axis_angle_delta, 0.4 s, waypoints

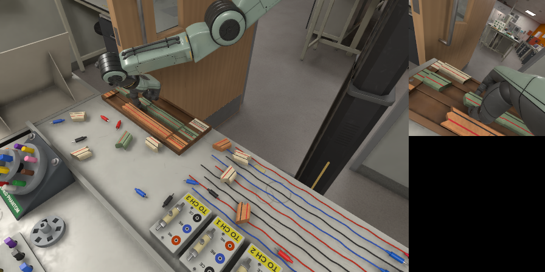R 589 288 37, 17 -4 -99, -22 -98 0, 17, tips 20 31 148, 20 80 150, 8 54 76, -13 52 68. Base. Camera 35 852 637, 31 -62 -72, -88 -48 3

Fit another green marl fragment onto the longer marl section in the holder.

position: -0.3 0.1 -0.3; rotation: 0.99 -0.11 0.04 0.1; gripper: 1.8; thumb: 0.0 -0.1 0.0; index: 0.0 0.1 0.0; middle: 0.0 0.0 0.0; ring: 0.0 0.0 0.0
base: 0.0 0.0 0.0
